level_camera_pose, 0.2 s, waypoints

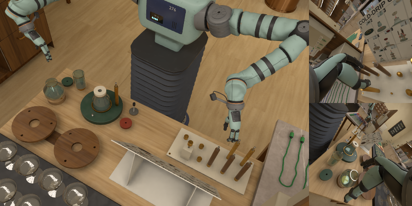R -444 879 938, 0 100 -1, 73 -1 -69, 81, tips 13 -10 103, 18 89 104, 3 90 105. L 362 893 555, -1 100 -1, -18 1 98, 36, tips 13 -15 104, 18 -64 105, 4 -64 105. Base. Camera 1115, 6 79 61, 100 -8 0
R389720485500600499573499431081t500500500i500500500m500500500 L591723389499600499482501598036t500500500i500500500m500500500 B500500500

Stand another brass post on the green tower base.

L606730389500600500472500596036i500500499 B500501501
